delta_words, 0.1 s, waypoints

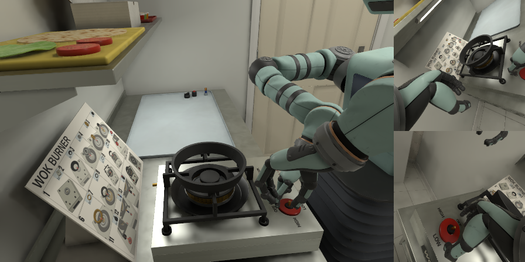R 209 430 444, 4 100 -4, -90 2 -44, 44, tips 12 1 100, 13 80 101, 5 36 62. L 127 281 292, 0 100 0, 88 0 -48, 22, tips 13 -22 104, 20 -56 105, 5 -56 105. Base. Camera 537, -2 47 88, 100 4 0

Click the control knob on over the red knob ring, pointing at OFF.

R up 60 away 10 tipright 1 close 1t501501500i500498499m500500500 L right 0 tipaway 0 close 1t500499499i500500500m500500500 B500501500
